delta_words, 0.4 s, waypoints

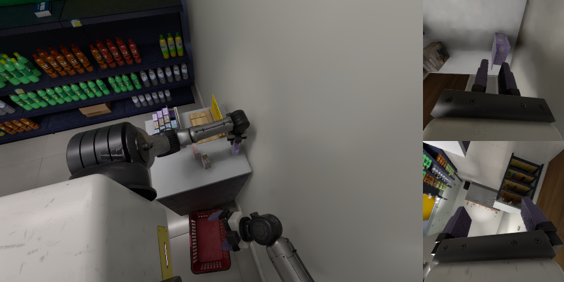R 29 654 17, -74 68 -1, 41 44 -80, 94. L 122 760 437, 0 100 0, 99 0 15, 22. Base. Head 74 60. Camera 895, 0 87 50, 100 0 0

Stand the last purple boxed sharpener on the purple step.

R right 0 L down 36 tipright 1 close 3 B500500500
